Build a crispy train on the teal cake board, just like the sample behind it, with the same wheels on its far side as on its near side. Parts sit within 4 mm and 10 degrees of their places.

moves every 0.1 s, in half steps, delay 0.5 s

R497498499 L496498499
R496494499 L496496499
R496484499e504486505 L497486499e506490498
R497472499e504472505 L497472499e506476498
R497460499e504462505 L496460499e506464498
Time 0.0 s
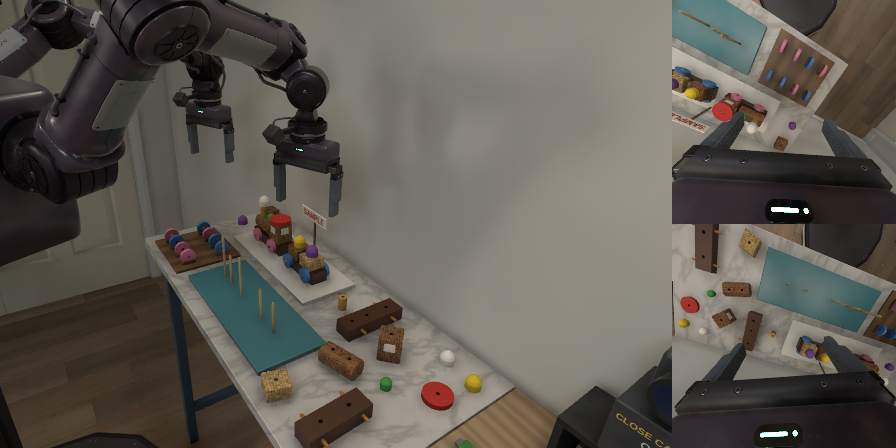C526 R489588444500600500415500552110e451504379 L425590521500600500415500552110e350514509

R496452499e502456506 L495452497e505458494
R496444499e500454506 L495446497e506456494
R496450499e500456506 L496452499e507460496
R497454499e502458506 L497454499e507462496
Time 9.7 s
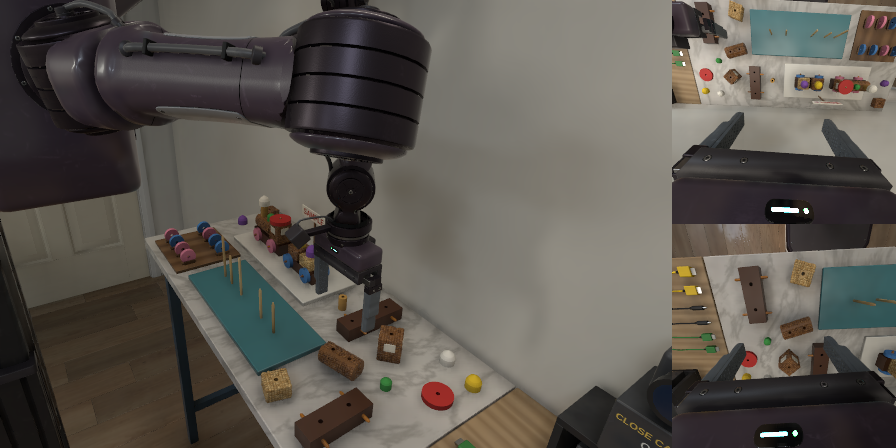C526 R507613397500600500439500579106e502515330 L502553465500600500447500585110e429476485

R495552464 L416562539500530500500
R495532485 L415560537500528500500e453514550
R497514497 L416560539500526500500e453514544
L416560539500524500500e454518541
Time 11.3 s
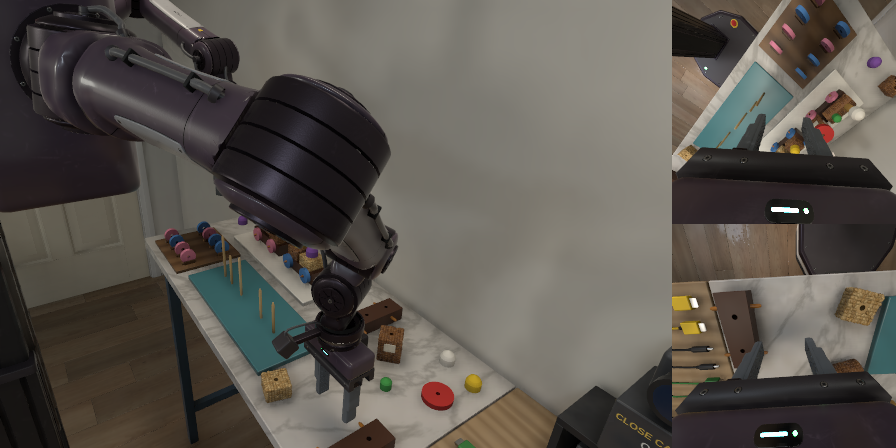C526 R505642377500600500439500579057e494525319 L438603495500600500531500595050e382500531

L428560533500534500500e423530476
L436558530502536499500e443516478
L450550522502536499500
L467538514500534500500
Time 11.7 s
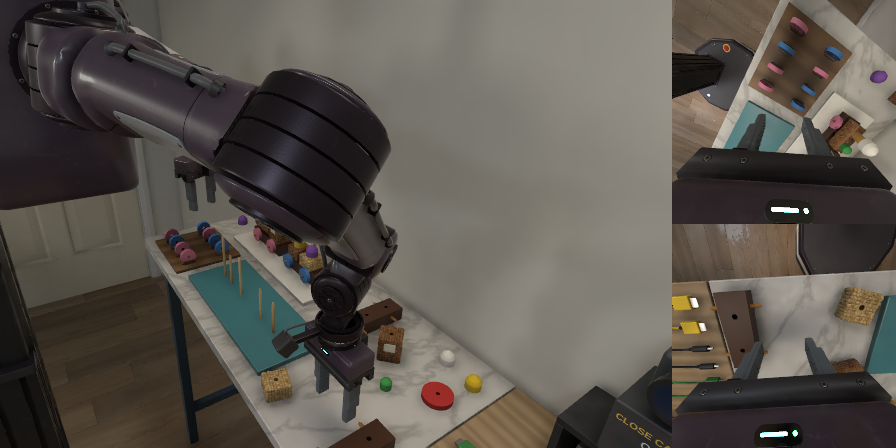C526 R505641377500600500439500579057e495525319 L420617503500600500549500587050e360515533

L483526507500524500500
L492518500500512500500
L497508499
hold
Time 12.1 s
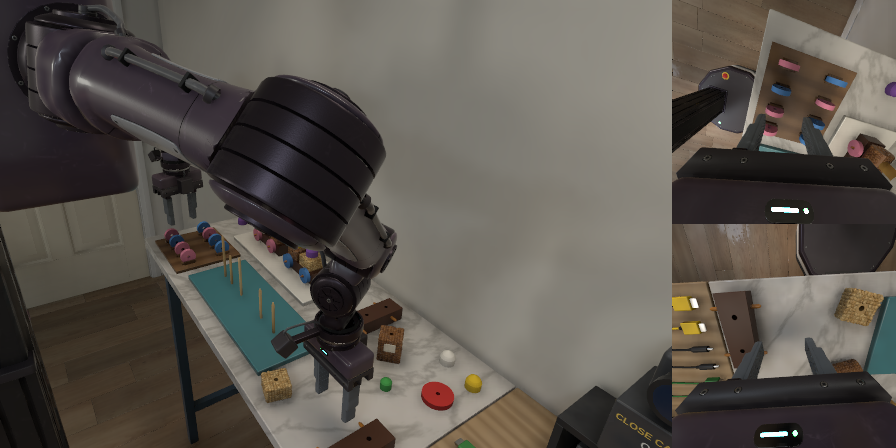C526 R505642377500600500439500579057e494526318 L404631510500600500569500572050e343523528

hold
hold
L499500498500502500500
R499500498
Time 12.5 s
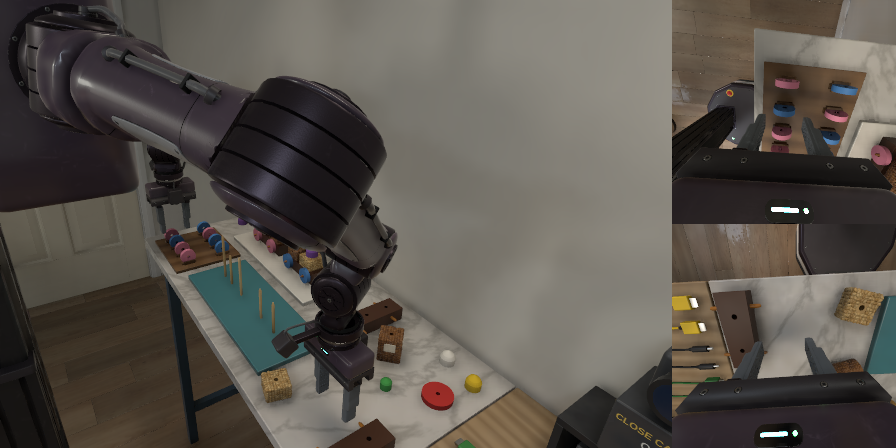C526 R505642377500600500439500579057e494526318 L399638512500600500581500558050e341524527

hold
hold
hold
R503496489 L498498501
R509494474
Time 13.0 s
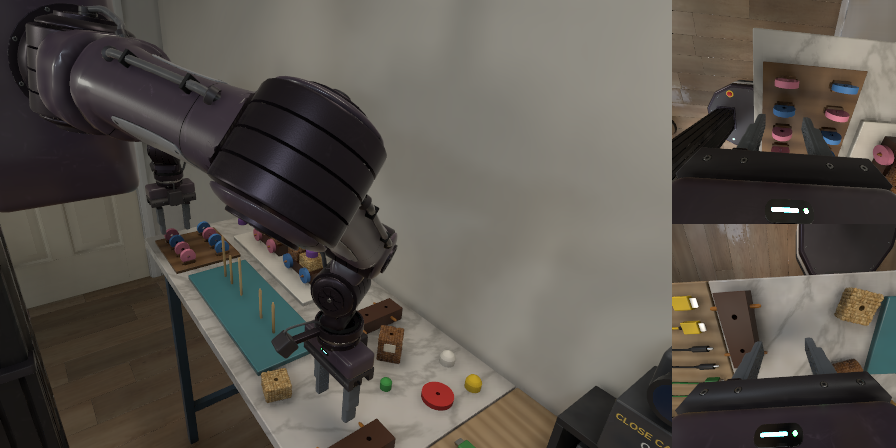C526 R505642377500600500439500579057e494526318 L399638512500600500582500557050e341524527

R519492452499502498500
R527494437499502498497
R525504438500502500500
R520518450500502500500
R511530474500502500500
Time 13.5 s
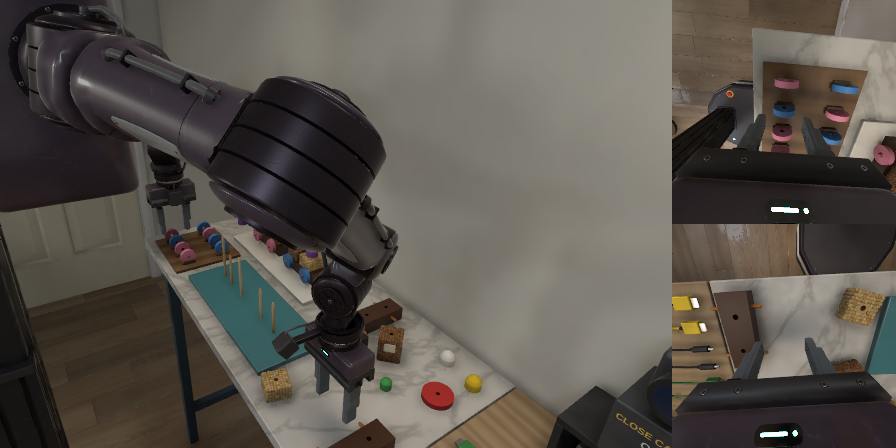C526 R505641376500600500439500579057e494526318 L399638512500600500582500557050e341524527

R502538493
R498534501500500500497
R497526499
R497512499499500498497
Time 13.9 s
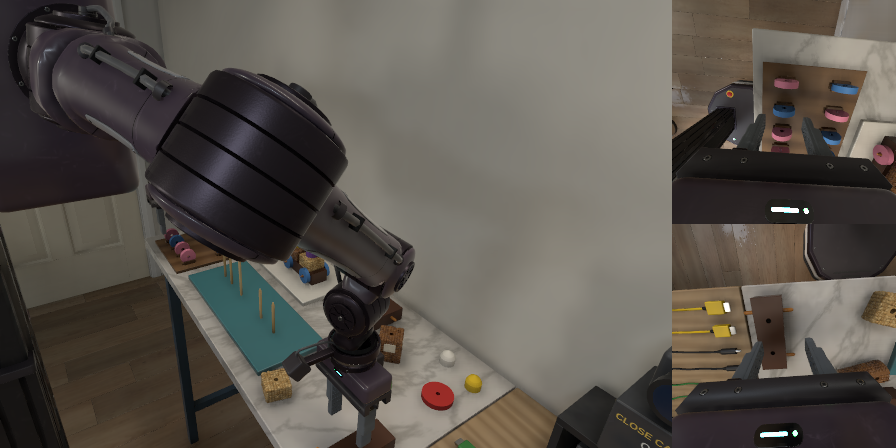C526 R511641364500600500440500580057e487524311 L399638512500600500582500557050e341524527

hold
R497498499500500500497
hold
R500498500500500500497
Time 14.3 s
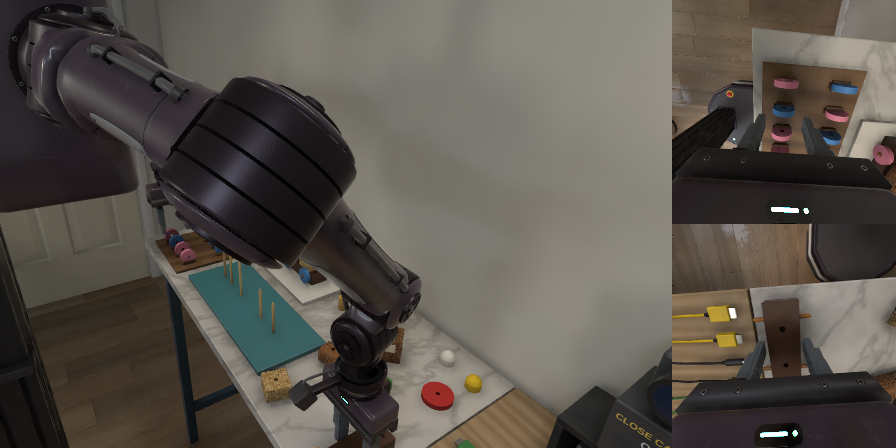C526 R512649361500600500441500581051e489526313 L399638513500600500582500557050e341524527

hold
R498498501500500500497
hold
hold
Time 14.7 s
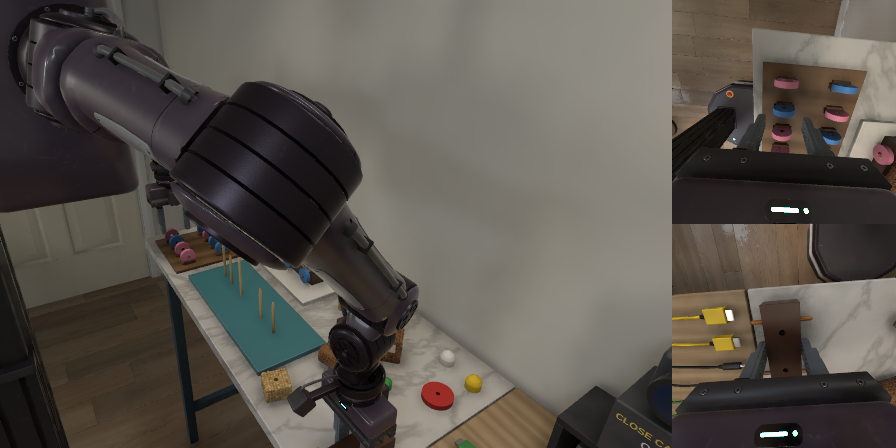C526 R512650360500600500441500581045e490526314 L399638512500600500582500557050e341524527

hold
hold
R497486499
R497470499
R500452500
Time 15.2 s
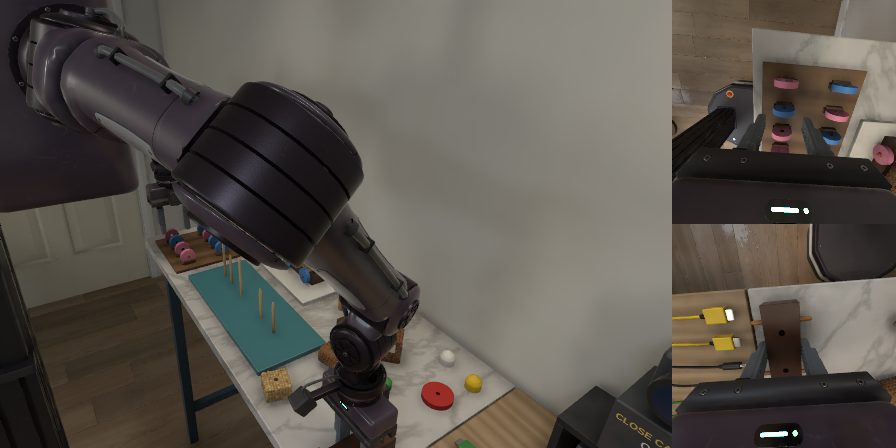C526 R512650361500600500441500581043e490526314 L399638512500600500582500557050e341524527

R498444501500498500500
R497456503500488500500
R492474509500476500500
R488480521500470500500
R479478534500466500500
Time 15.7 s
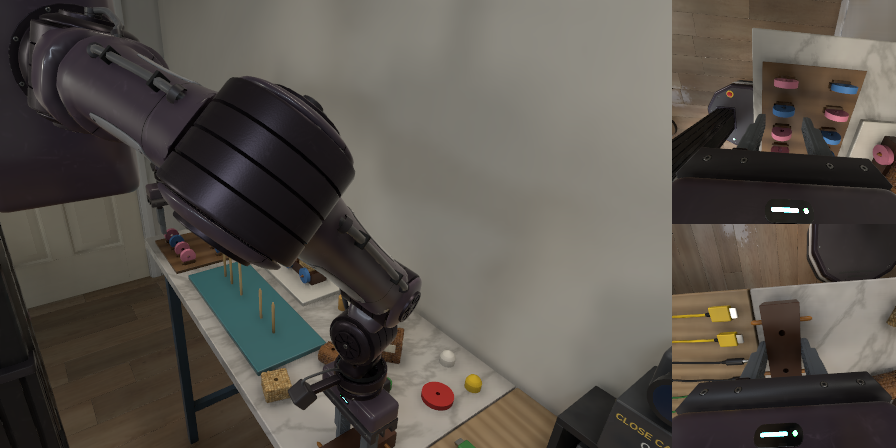C526 R512646361500600500441500581043e489525312 L399638512500600500582500557050e341524527

R472474546500462500500
R466474559500462500500
R460474567500464500500
R458474574500464500500e545500545
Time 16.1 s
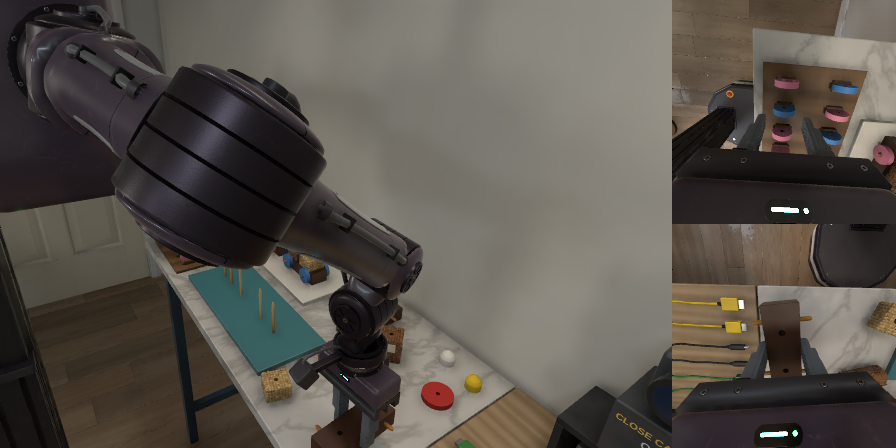C526 R511638362500600500431500573043e485523309 L399638512500600500582500557050e341524527

R454476581500464500500
R451476584500464500500
R447478585500464500500
R448476589500464500500
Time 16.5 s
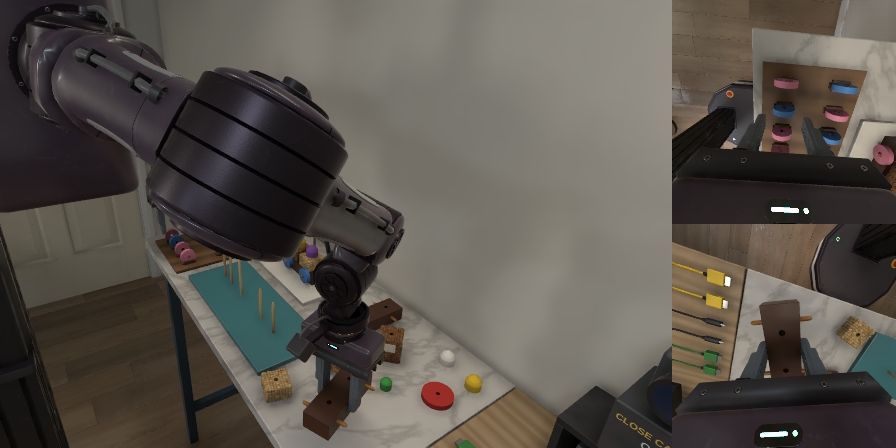C526 R505633373500600500414500551043e488524311 L399638512500600500582500557050e341524527

R448478589500464500500e552500607
R447482587500462500500
R451484584500462500500
R453486579501464502500
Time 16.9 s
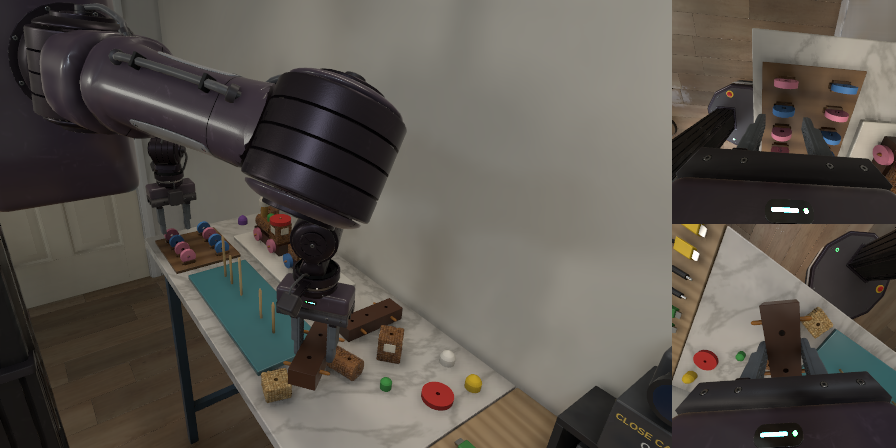C526 R495628391500600500403500525043e498524323 L399638513500600500582500557050e341524527

R457490572501464502500
R461494564502464499500e503500591 L499498496
R465496557502464499500 Le499506498
R472500546500464500500
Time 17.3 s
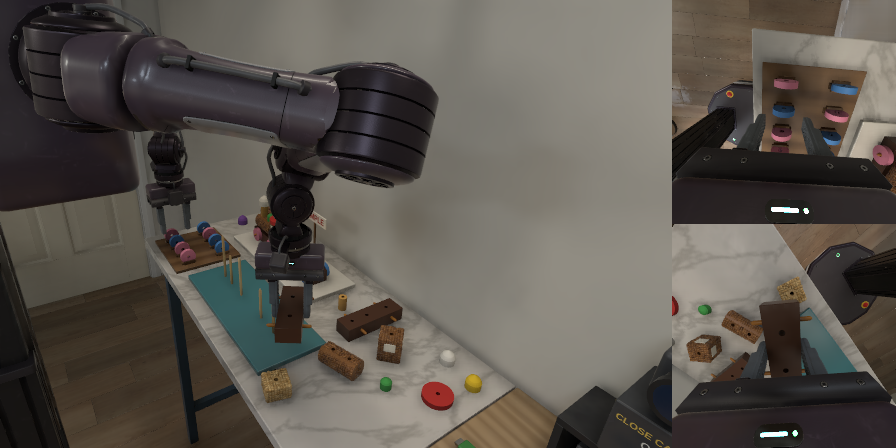C526 R484624411501600500400501496043e509525346 L399638513500600500582500557050e341524527

R481504533500464500500
R487508519502466499500
R494512506502478499500
R498514501500490500500
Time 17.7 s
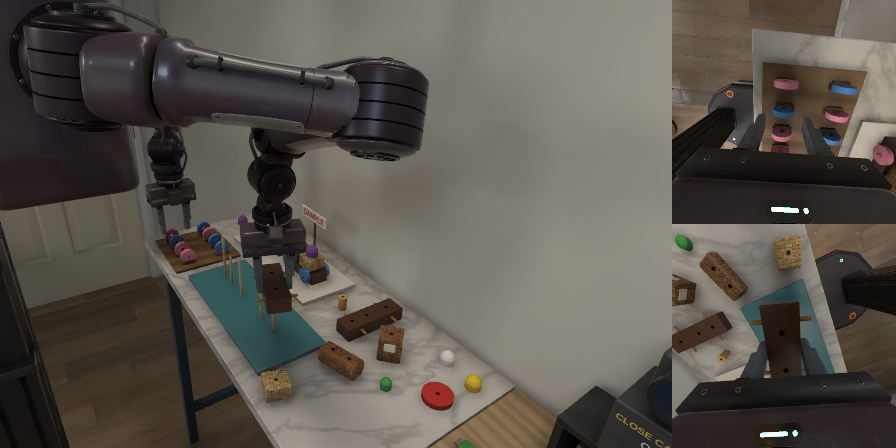C526 R474622427500600500405500469043e512526368 L399638513500600500582500557050e341523527

R499508498500496500500
hold
hold
hold
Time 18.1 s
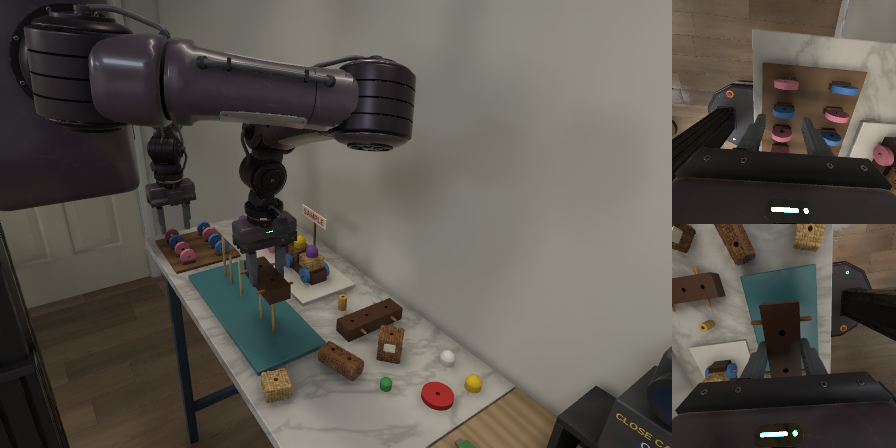C526 R470624434501600500416501445043e511527379 L399638513500600500582500557050e340524527

hold
R501498496
hold
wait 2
R499508496501498502500
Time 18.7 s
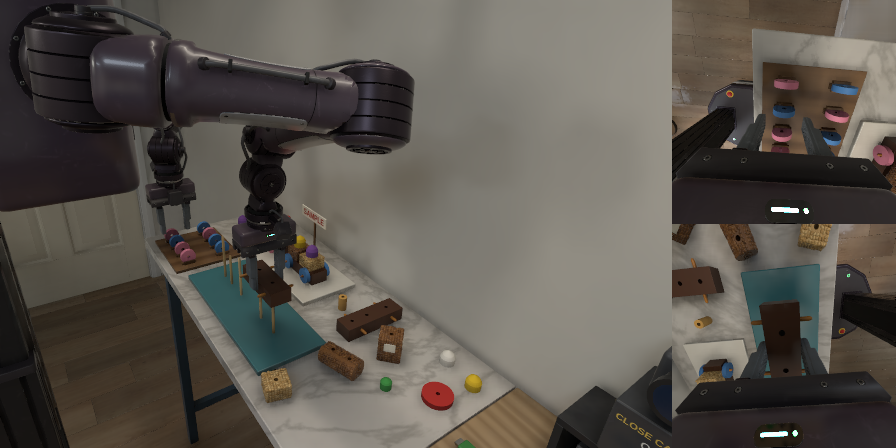C526 R470625434501600500418500443043e511528380 L399638513500600500582500557050e340524527

R499516496
R499518496
R499518496
R499522496
R497528497e497508509
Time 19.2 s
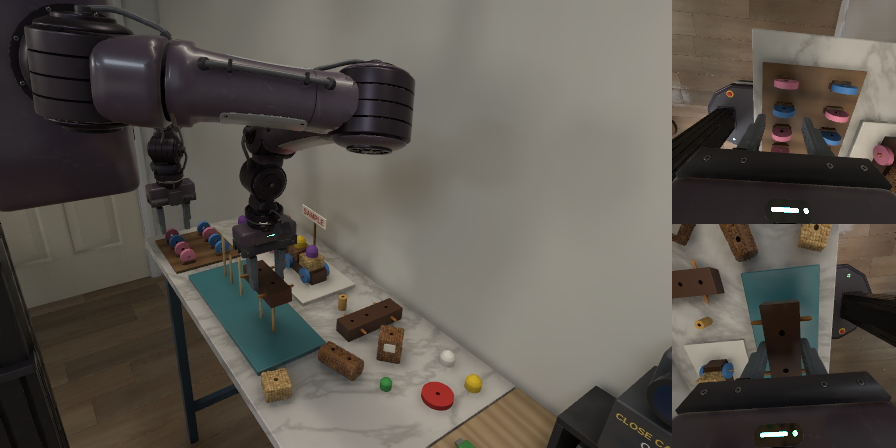C526 R471625434501600500418500443043e511528379 L399638513500600500582500557050e340524527

R499532498500500500500e495510512
R499534498
R499536496
R499536496
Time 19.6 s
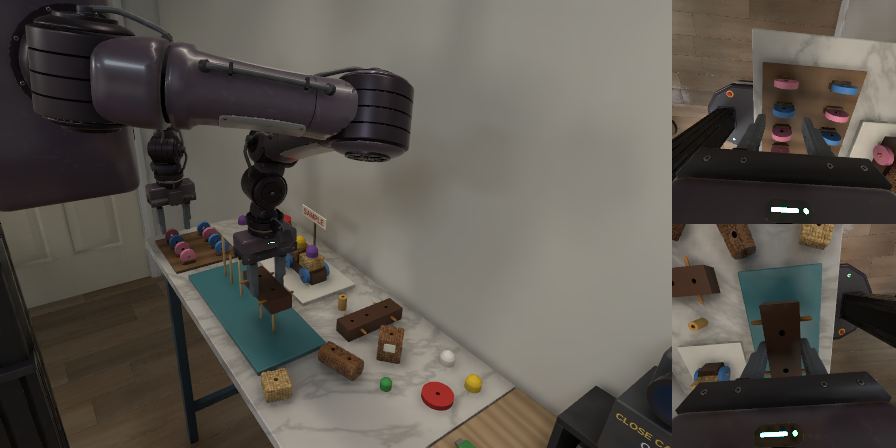C526 R471630434500600500418500442043e510530379 L399638513500600500582500557050e340524527

R499534496
R499530498
R499524498
R499516498
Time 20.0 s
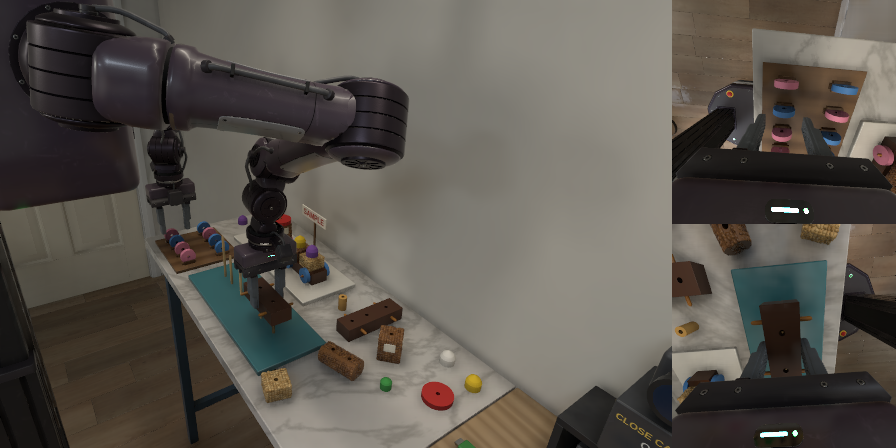C526 R470637434500600500418499442043e510533381 L399638513500600500582500557050e341524527

R499508496
hold
hold
R499500498500500500514
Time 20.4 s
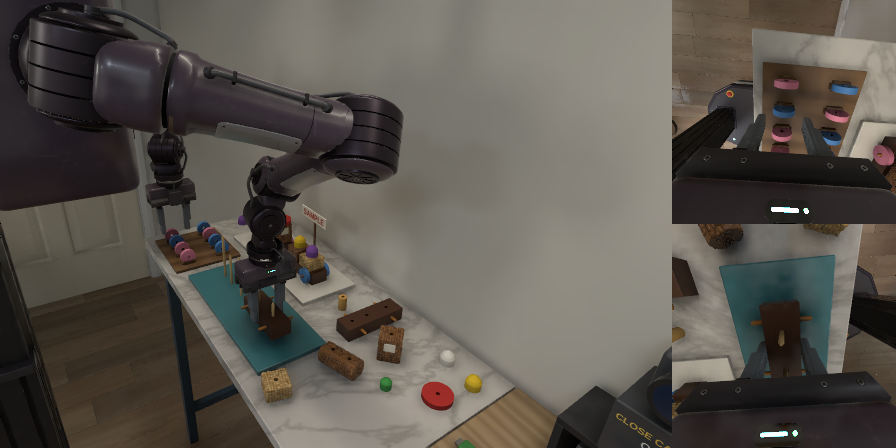C526 R470645434499600500418499442043e508538382 L399638513500600500582500557050e341524527

hold
hold
hold
hold
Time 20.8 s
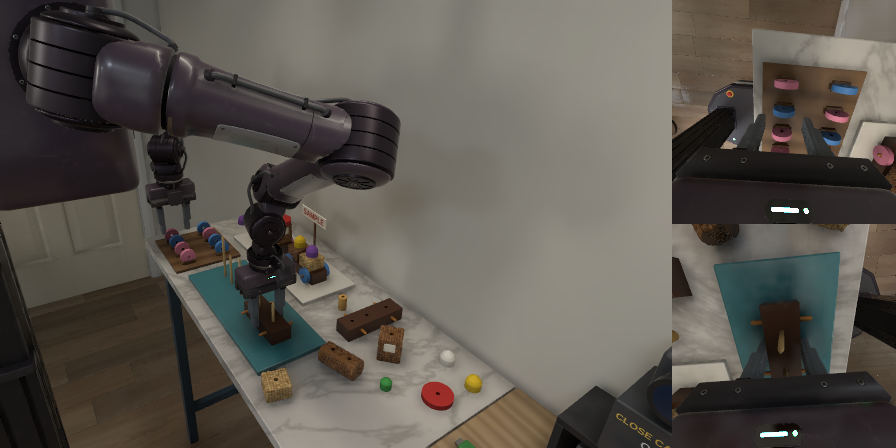C526 R470647434500600500418500442043e508540382 L399638513500600500582500557050e341524527

hold
R499492498
R501478497
R499468496500498500500
R496462493500494500500
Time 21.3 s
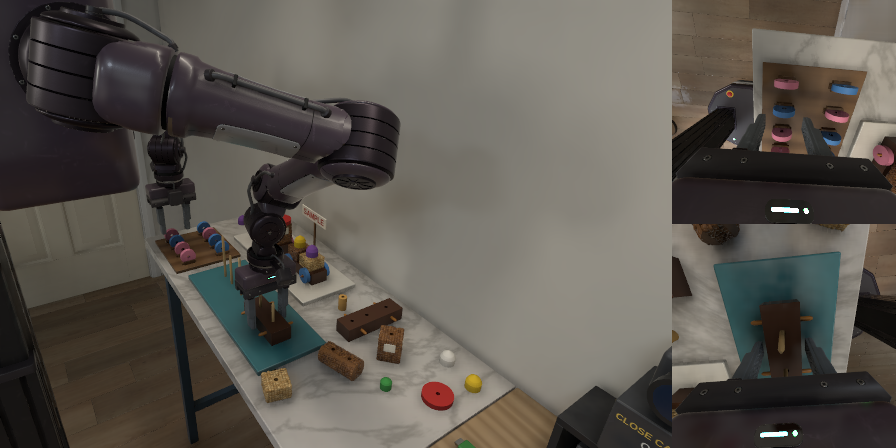C526 R470648434500600500418500442057e508540382 L399638513500600500582500557050e341524527

R495458491500486500500
R495458489499474498500
R500462487497466499500e506466505
R509466489498464501500e504464501
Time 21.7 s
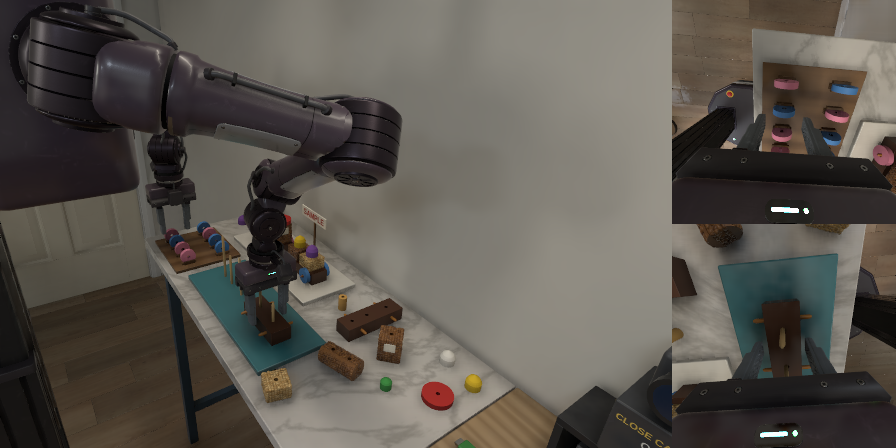C526 R470644434500600500419500442057e508539382 L399638513500600500582500557050e341524527

R520472492500464500500
R530478495499466498500
R539484496499466498500
R546488498499464498500
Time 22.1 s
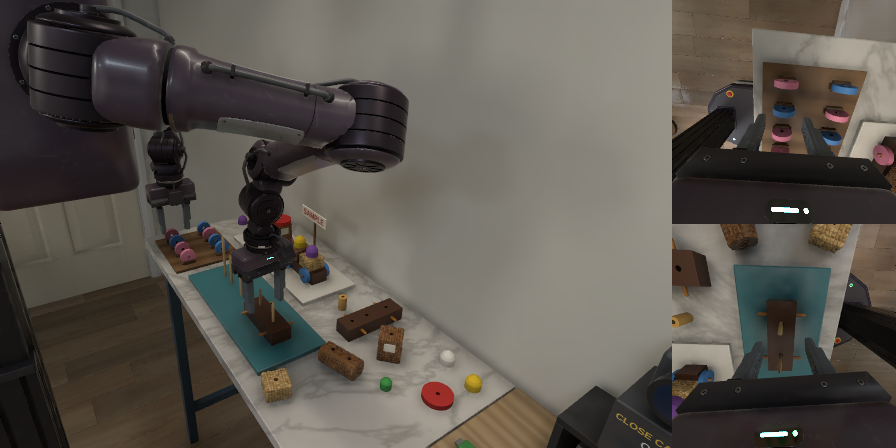C526 R469636432500600499428500430057e510534381 L399638513500600500582500557050e341524527

R551492501499464498500
R558496505499464498500
R561502506499464498500
R565504507499464498500
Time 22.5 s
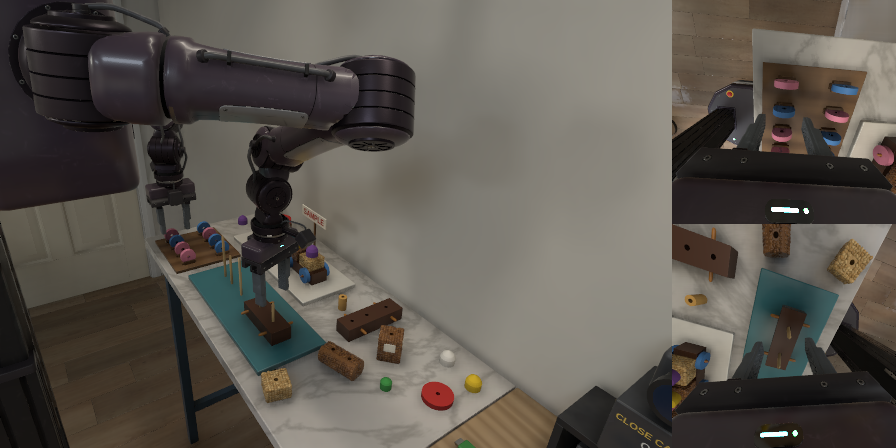C526 R475630431501600499449500414057e511527379 L399638513500600500582500557050e341524527

R567508508500464500500e500486500
R568510510502464499500e502488506
R568512510501464497500
R566514511501464497500
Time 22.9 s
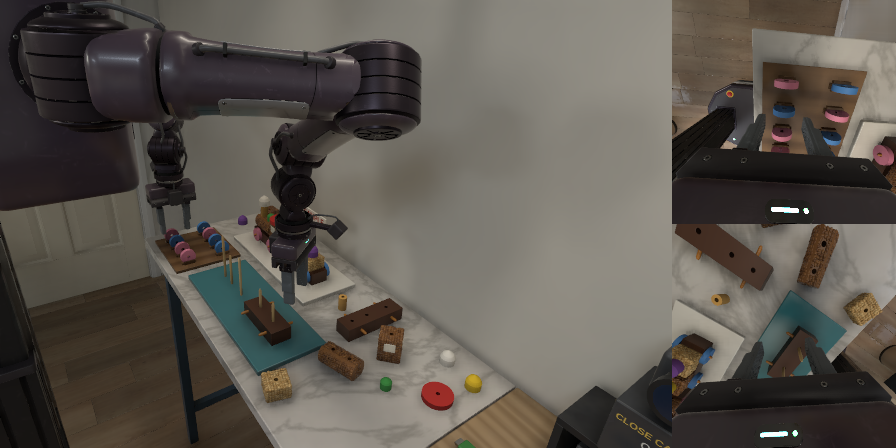C526 R487629433503600499475500403057e512522376 L399638513500600500582500557050e341524527

R565516513501466497500
R561518515501466497500e498520513
R557520514501464497500e498522513
R552520513501464497500
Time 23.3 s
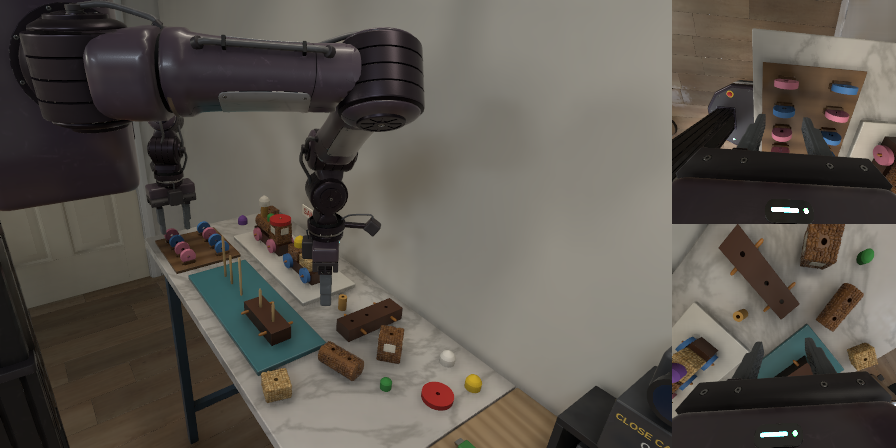C526 R502631435503600500503500400057e512519375 L399638513500600500582500557050e341524527

R546518515501464497500
R536518514502466499500
R524518509502474499500
R512516505501484497500
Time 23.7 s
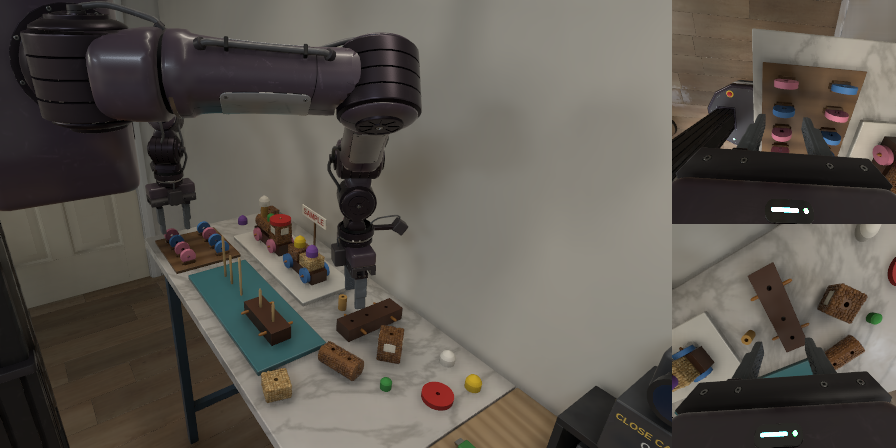C526 R516635439505600501529500404057e512521377 L399638513500600500582500557050e340524527

R504512501
hold
R499500498500500500500
R499498498
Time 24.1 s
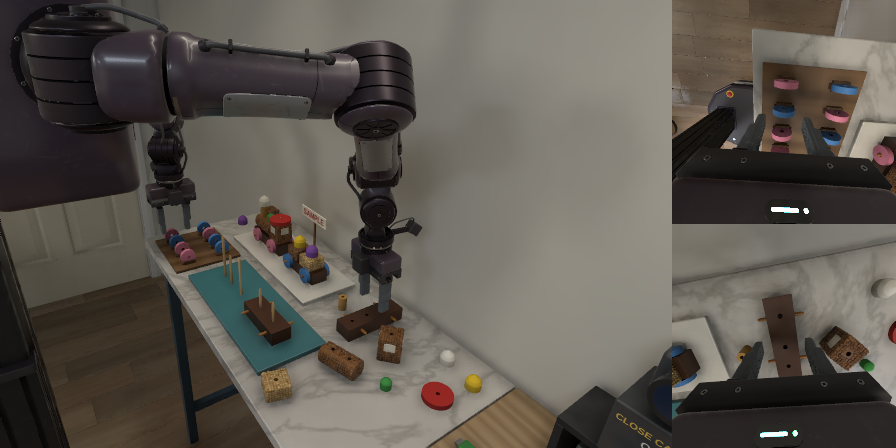C526 R525640443505600503553500415057e511523382 L399638513500600500582500557050e340524527

hold
R499502496500500500497
R499508496
R499518498e496526501
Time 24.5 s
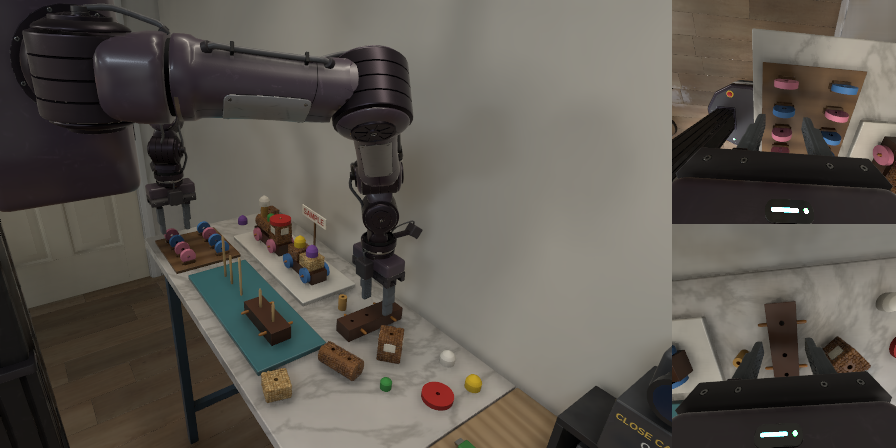C526 R526642443505600504557500418057e510525384 L399638513500600500582500557050e340524527

R499524498502502499497e497534497
R501524496
R499520498502500499497
R499512498
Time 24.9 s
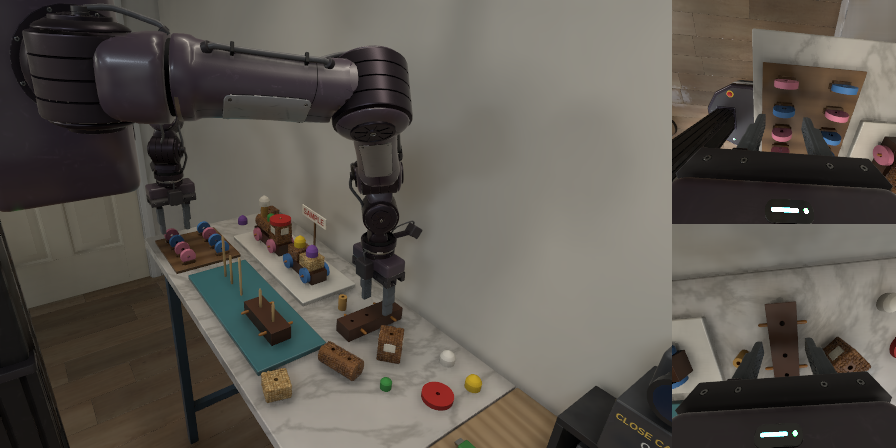C526 R526642443505600503558500418057e510525384 L399638513500600500582500557050e340524527

R499504498500500500497
hold
R497498497500500500497
hold
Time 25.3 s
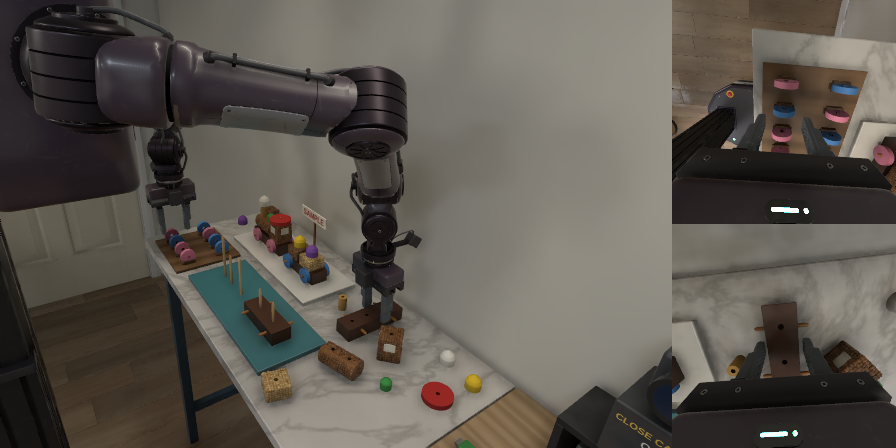C526 R527648443505600504557500418048e510530384 L399638513500600500582500557050e340524527

R499498496500500500497
hold
R499498498
hold
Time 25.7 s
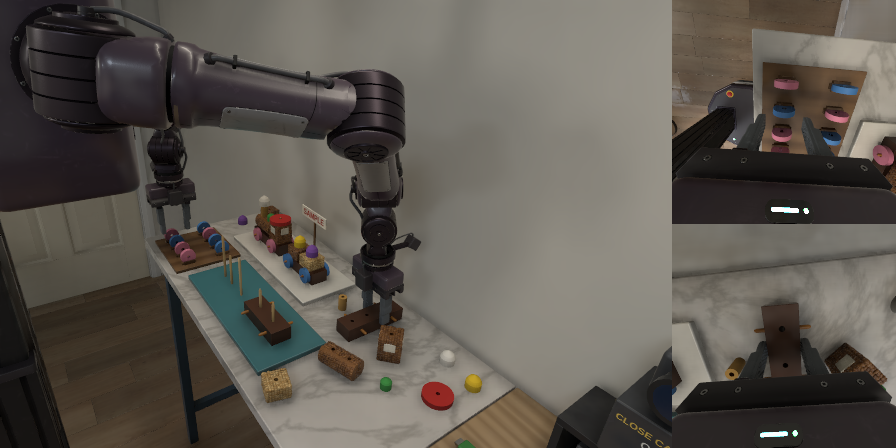C526 R527649443506600504557500418044e509531384 L399638513500600500582500557050e340524527

hold
R499484498
R499468498
R499452498
R497444497500502500500
R489454493500512500500
R476472491500522500500
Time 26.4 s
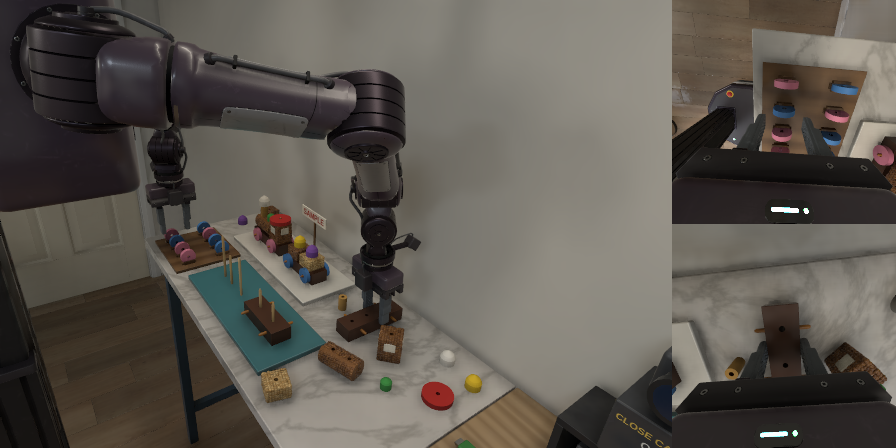C526 R526649443505600504557500418043e509531384 L399638513500600500582500557050e340524527

R460478492500530500500
R446474494501536502500
R435470499500536500500
R424468505500536500500e499492511
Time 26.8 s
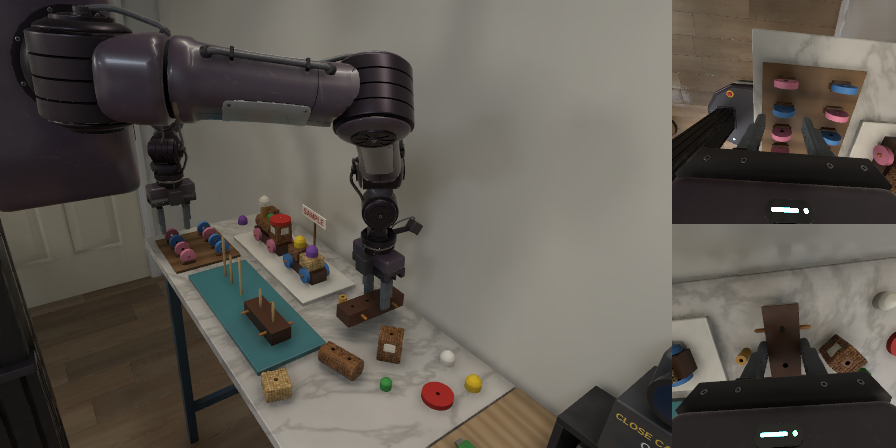C526 R526639443506600504555500417043e511526381 L399638513500600500582500557050e340524527

R415466509500538500500
R410464513500538500500
R405464519501538502500
R402464522499536503500
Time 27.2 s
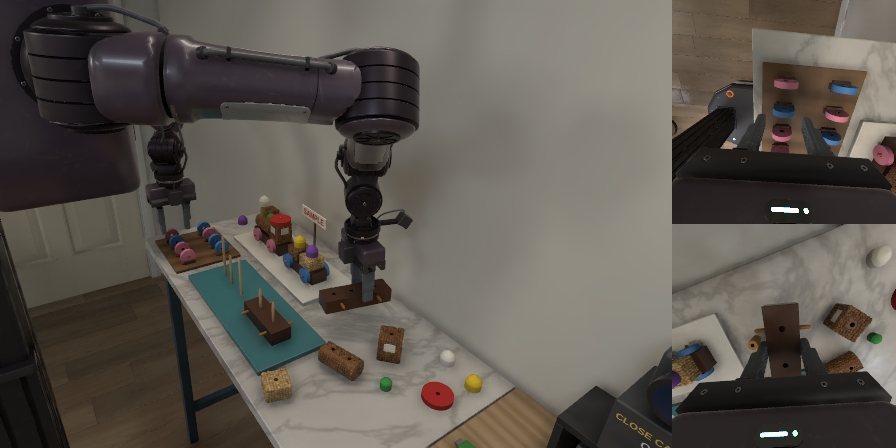C526 R517633442506600503534501406043e511524377 L399638513500600500582500557050e340524527

R400466522498536501500e485492561
R401466524500538500500e479468575
R404468528500538500500e470458578
R408470528500538500500e465462578
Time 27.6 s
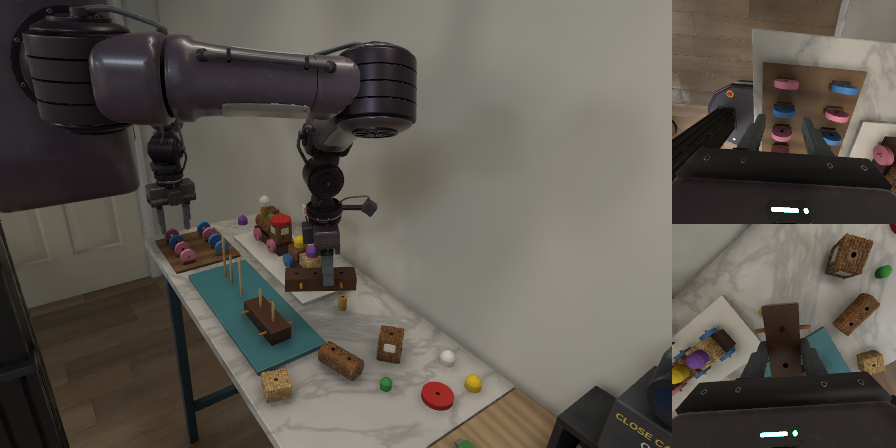C526 R498626445507600501506501400043e511523380 L399638513500600500582500557050e340525527

R412472527501538502500e460464573
R420476527501538502500e453460571
R431482528500538500500e454468562
R439484527500538500500e461488550
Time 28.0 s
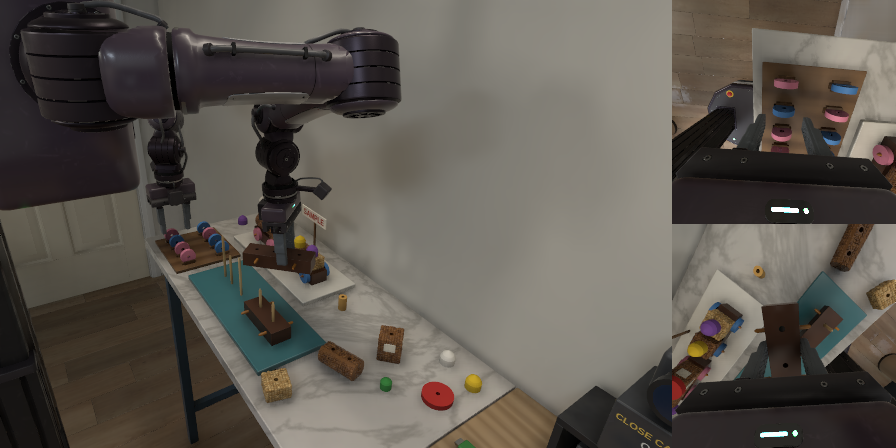C526 R476619451507600499478500403043e508520393 L399638513500600500582500557050e341524527

R451488525501536502500e462488541
R465494523501536502500e468490533
R481500520501536502500e481504520
R495504516501532502500
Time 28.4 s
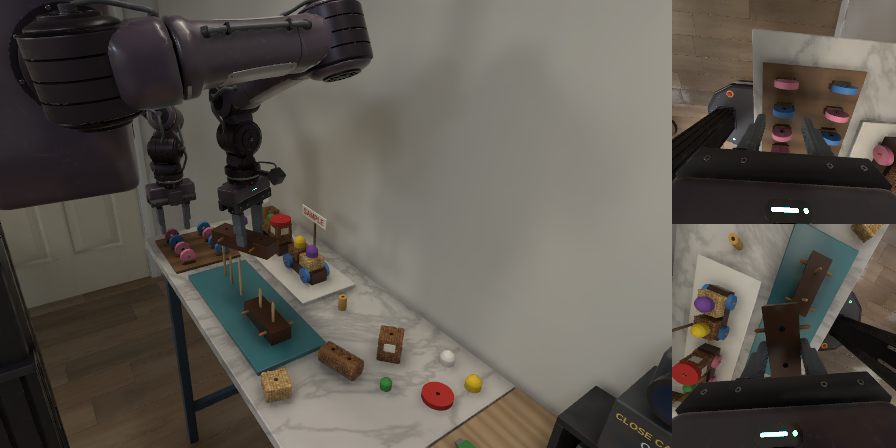C526 R457613457506600497451500413043e499512409 L399638513500600500582500557050e341524527

R501510510500522500500
R501512504502512499500
hold
R501500496
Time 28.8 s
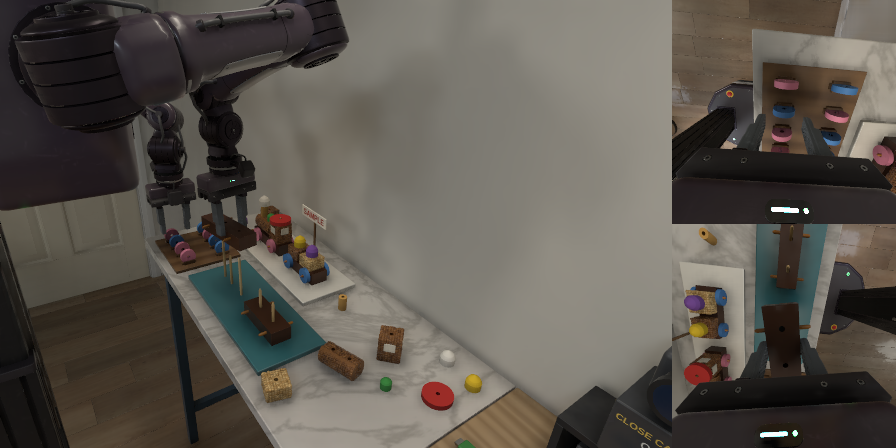C526 R448612463505600495428500430043e490509419 L399638513500600500582500557050e341524527

R499498496500500500500
hold
R499500498
R501508497
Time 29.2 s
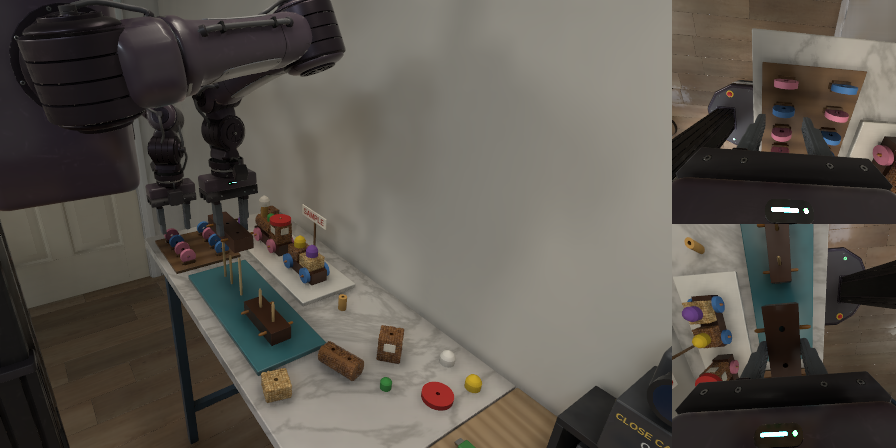C526 R448614466504600495419500442043e489511420 L399638513500600500582500557050e341524527

R501516496500502500500
R499516496
R499516498
R499518498
